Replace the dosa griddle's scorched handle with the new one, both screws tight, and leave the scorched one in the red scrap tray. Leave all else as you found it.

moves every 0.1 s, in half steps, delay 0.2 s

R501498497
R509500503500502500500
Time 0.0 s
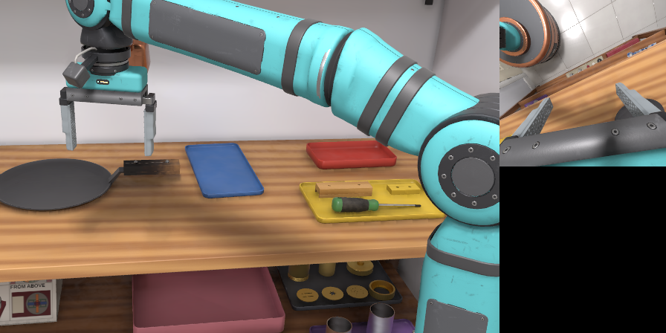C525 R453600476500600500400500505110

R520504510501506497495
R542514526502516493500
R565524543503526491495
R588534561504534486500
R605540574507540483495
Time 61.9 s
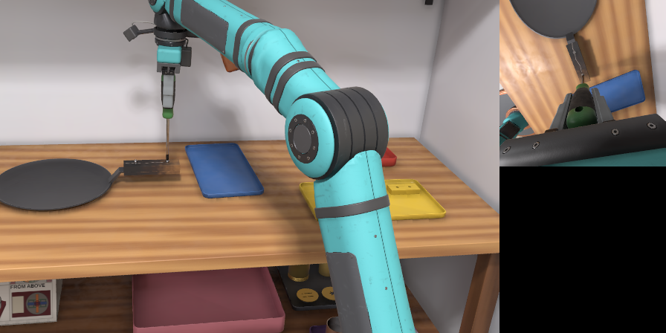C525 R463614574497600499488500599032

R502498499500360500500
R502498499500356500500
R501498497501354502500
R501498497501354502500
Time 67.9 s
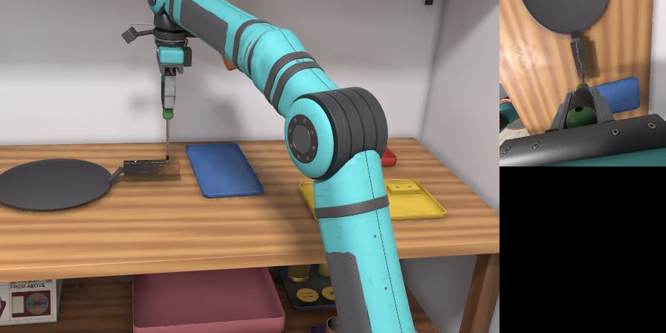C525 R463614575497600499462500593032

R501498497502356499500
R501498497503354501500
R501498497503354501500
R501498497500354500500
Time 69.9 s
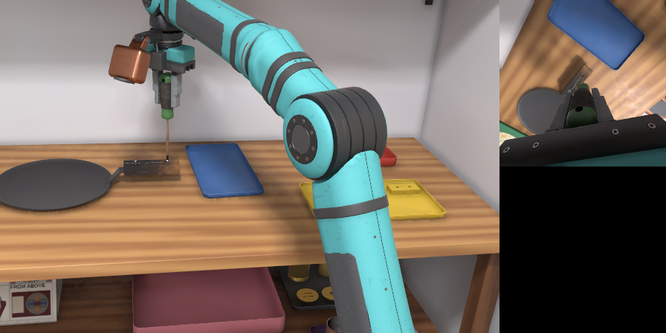C525 R463614574500600503597501474032

R502476499500428500500
R501474497502496499500
R501482496502562499500
R501492496500608500500
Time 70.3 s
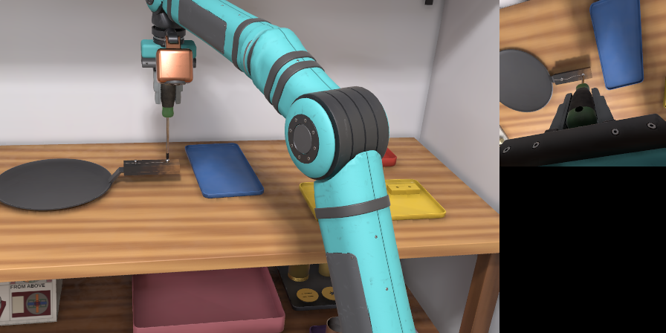C525 R463611574499600503598501518032

R499496498500632500500
R500498500498640501500
R500498500500644500500
R502498499501644502500
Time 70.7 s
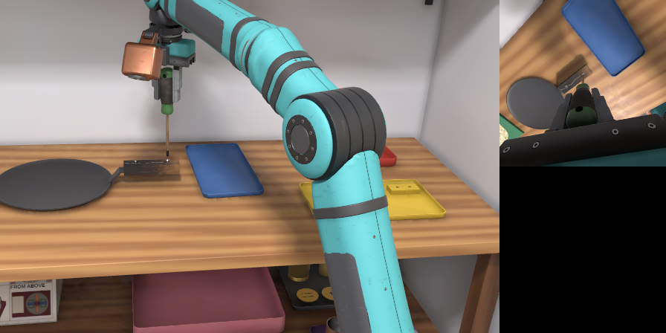C525 R462611574501600503590500457032

R502496499501644502500
R502496499501646502500
R502496499500646500500
R502496499500646500500
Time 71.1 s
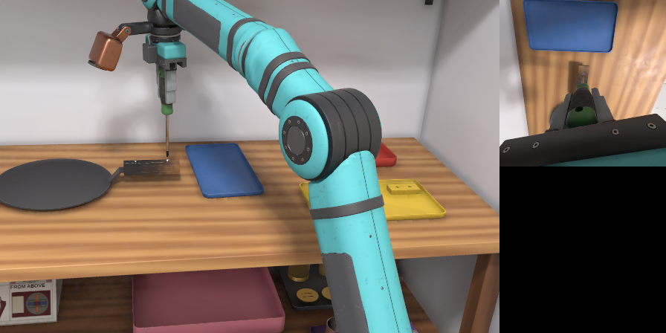C525 R462611574502600501521500402032

R504496499500644500500
R504496499500644500500
R504496499502646499500
R504496499502646499500
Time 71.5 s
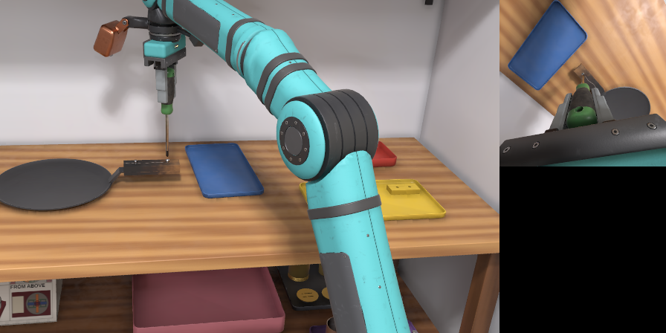C525 R462611575502600498452500412032

R504496499502646499500
R504496499500644500500
R503496497500644500500
R503496497500644500500
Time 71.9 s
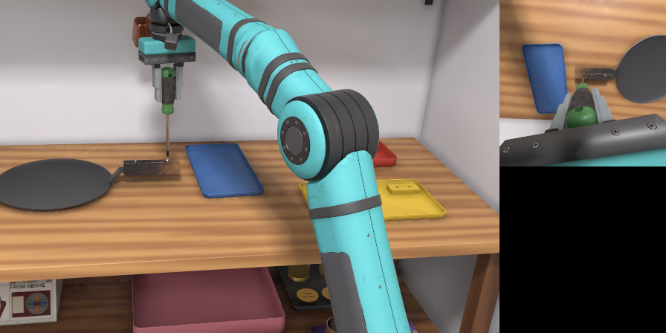C525 R463611575501600498403500475032

R503496497500644500500
R503496497500644500500
R503496497500646500500
R503498497500646500500
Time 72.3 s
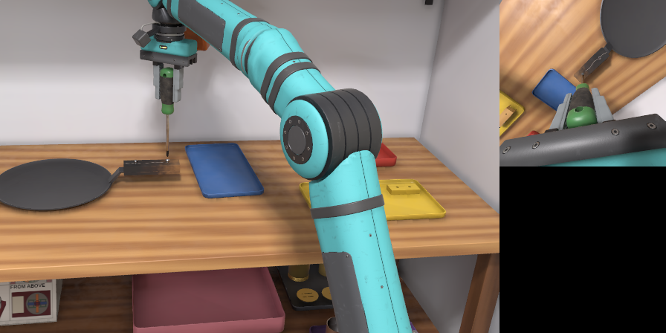C525 R463611575498600498415500553032

R503500495500646500500
R503504495498624501500
R503502495498582501500
hold
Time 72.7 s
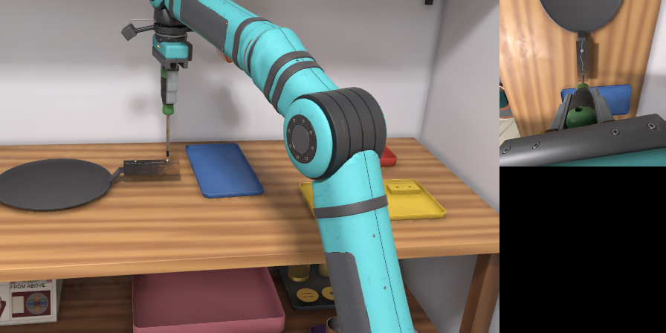C525 R463612574497600500485500599032

hold
R502496499
R502496499500502500500
hold
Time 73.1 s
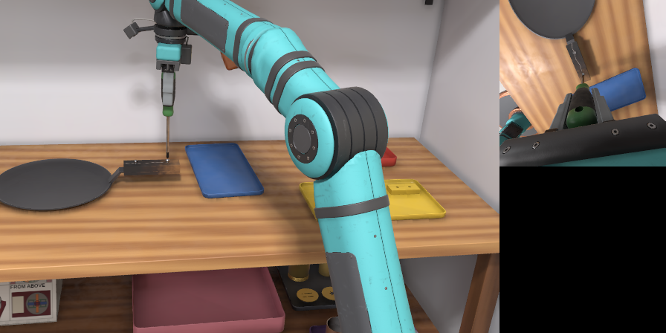C525 R463612574497600500496500600032

hold
R501504497
R501512497500494500500
R501512497500456500500
R501506497500412500500
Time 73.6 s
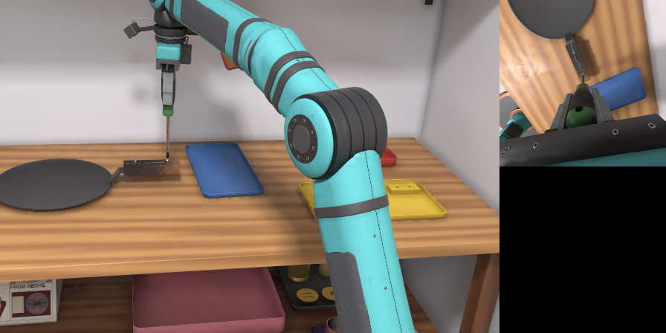C525 R463613574497600500496500600032

R501500497500378500500
R500500500500362500500
R500500500500356500500
R499500498500354500500
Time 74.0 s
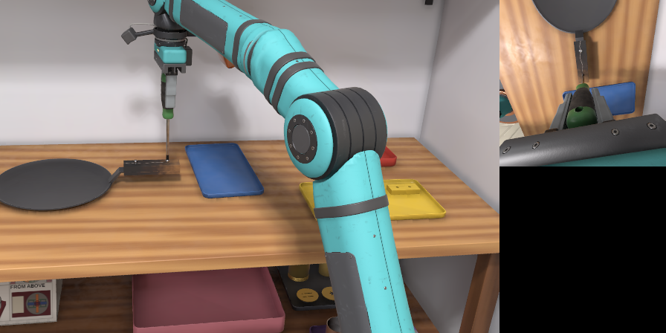C525 R463614575498600498451500587032

R501500497501354502500
R501500497501354502500
R501500497501354502500
R501500497501354502500
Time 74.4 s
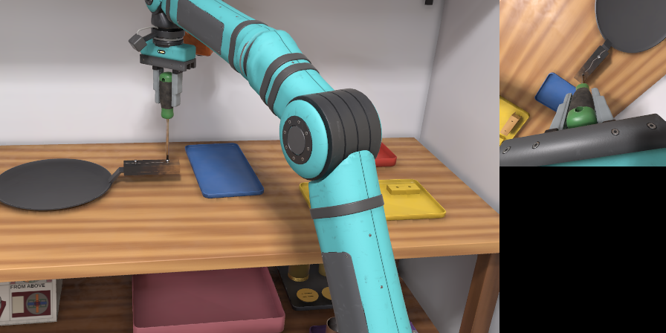C525 R462614575500600497403501525032

R501500497500354500500
R501500497500354500500
R499500498500354500500
R501500496500354500500
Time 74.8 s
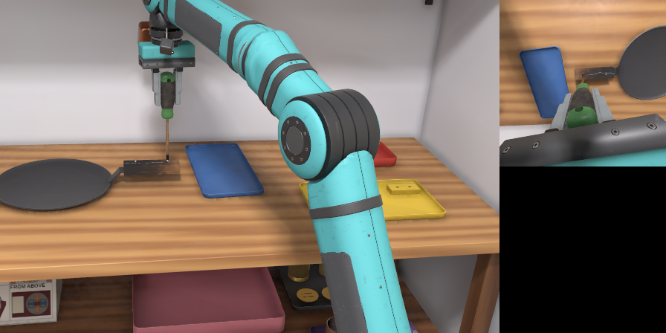C525 R462614575502600498416500446032

R501500496500354500500
R501500497500354500500
R503500497498354501500
R503500497498354501500
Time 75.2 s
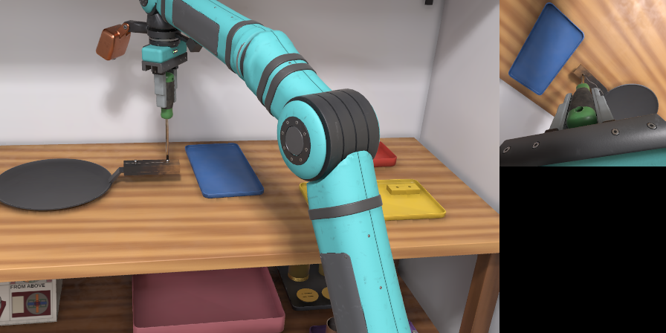C525 R462614574503600500481501402032

R503500497500354500500
R503500497500354500500
R503500497500354500500
R503500497500354500500
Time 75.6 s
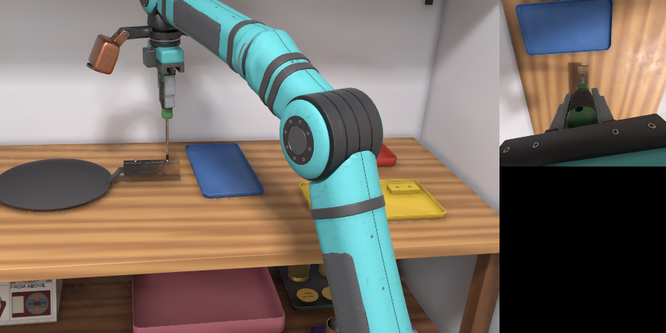C525 R462614574502600502559501419032

R503500497500354500500
R503498497500356500500
R502488499500390500500
R501476497
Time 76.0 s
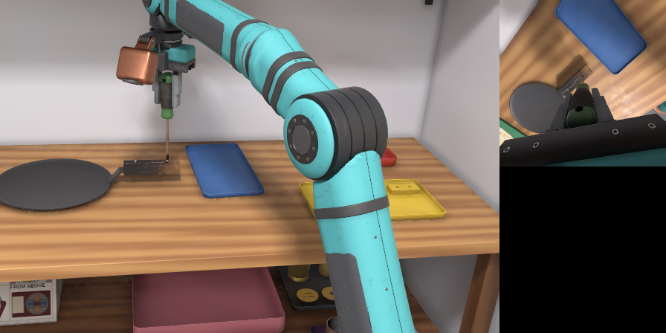C525 R463614574499600503600501497032

R501476497500508500500
R501484496500572500500
R501494497500616500500
R500498500500634500500
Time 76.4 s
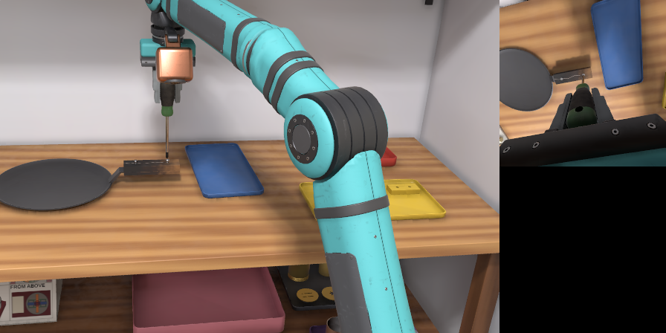C525 R462611574499600503600500509032

R502496499500640500500
R502496499500644500500
R502496499501644502500
R502496499501646502500
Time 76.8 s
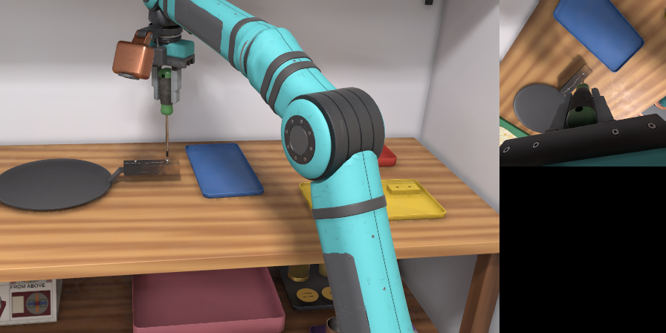C525 R462611574502600502578500437032

R502496499502646499500
R502496499500646500500
R502496499500644500500
R504496499500644500500
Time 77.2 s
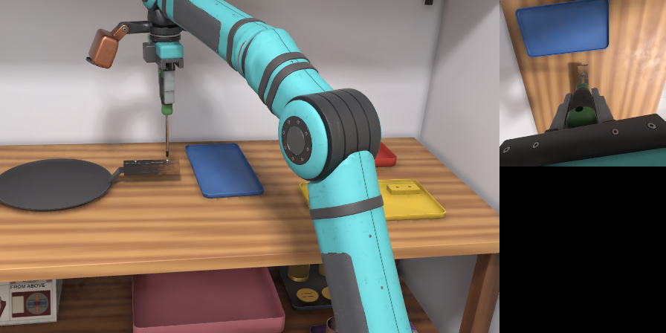C525 R462611574503600500517500401032

R504496499502644499500
R504496499502646499500
R502496499502646499500
R503496497500646500500
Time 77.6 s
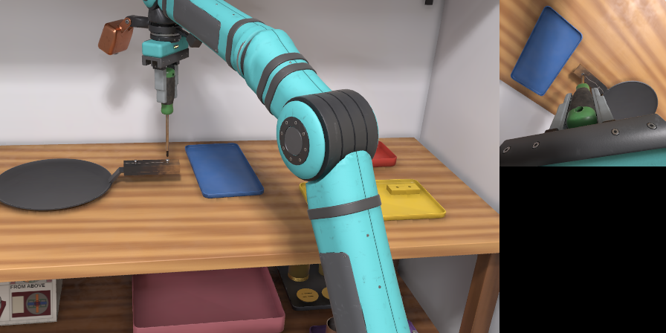C525 R462611575502600498432500426032

R503496497500644500500
R503498497500644500500
R503496497500644500500
R503496497500644500500
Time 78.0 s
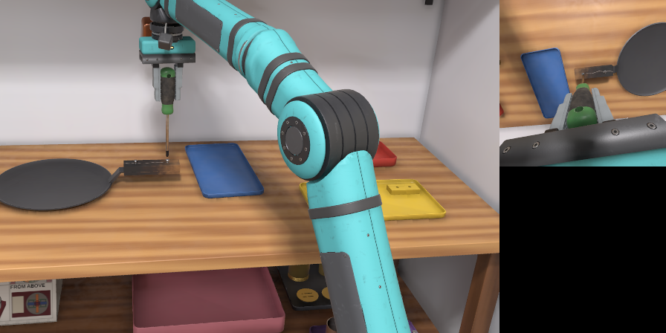C525 R462611575500600497401500489032

R503496497499646498500
R503496497499646498500
R503498497500646500500
R503502495500644500500
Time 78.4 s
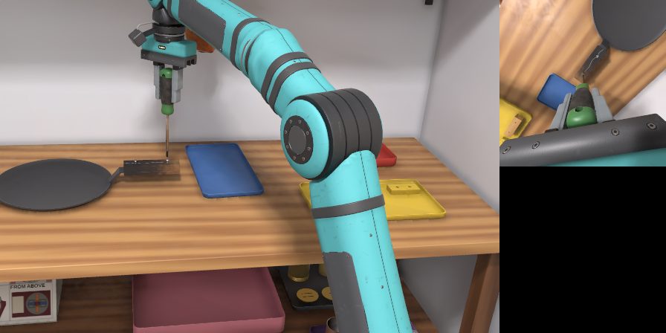C525 R463612575498600498423500564032

R503506495500616500500
R503512497500572500500
R502512499500506500500
R502506499500440500500
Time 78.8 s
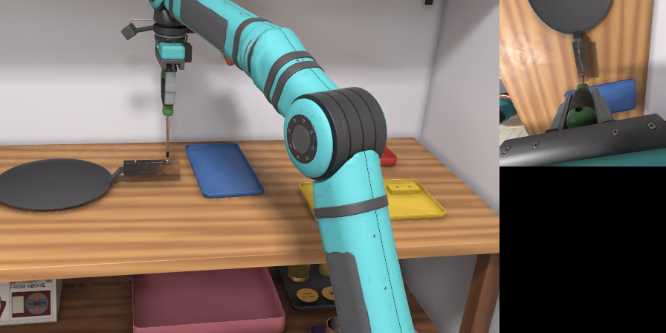C525 R463612574497600500487500599032

R502500499500392500500
R502498499500368500500
R502498499500358500500
R502500499500356500500
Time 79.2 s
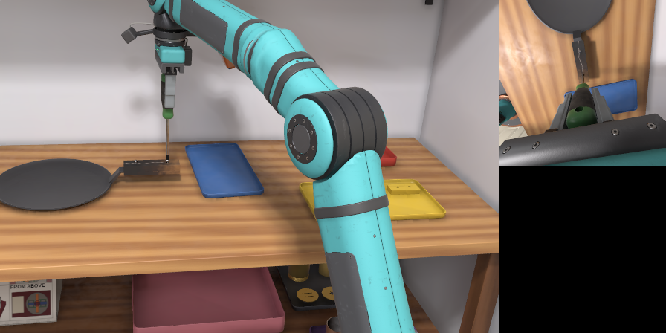C525 R463614574498600499457500590032

R501500497500354500500
R501500497500354500500
R501500497500354500500
R501500497500354500500
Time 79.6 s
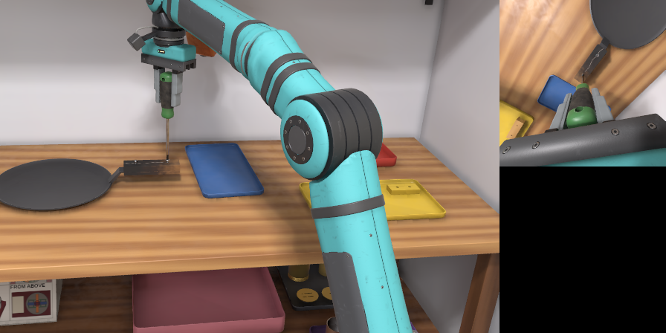C525 R463614575500600497405501532032

R501500497500354500500
R501500497500354500500
R501500496500354500500
R501500496500354500500
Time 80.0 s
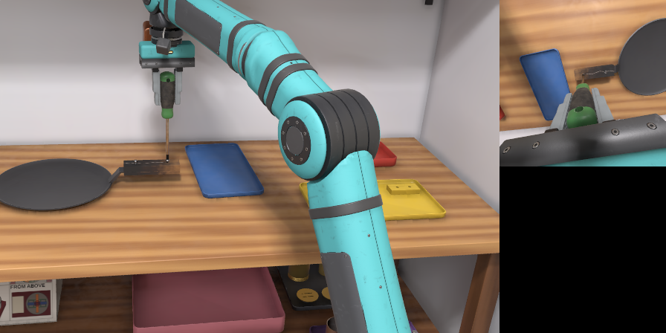C525 R462614575502600498412501453032

R501500496500354500500
R501500497498354501500
R501500497498354501500
R503500497498352501500
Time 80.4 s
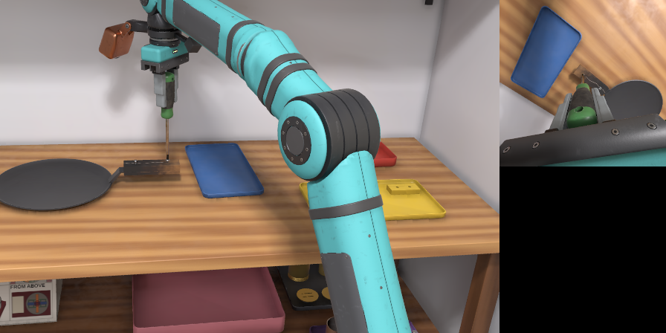C525 R462614574503600500474501404032

R503500495500352500500
R503500495500354500500
R503500497500354500500
R503500497499354498500
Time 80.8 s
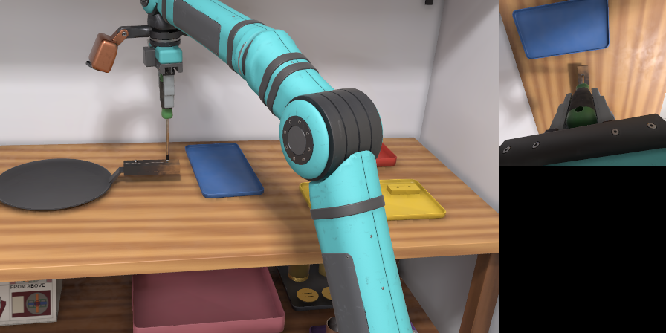C525 R462614574502600502553501415032

R503500497500354500500
R503500497500354500500
R504500499500374500500
R504500499500418500500
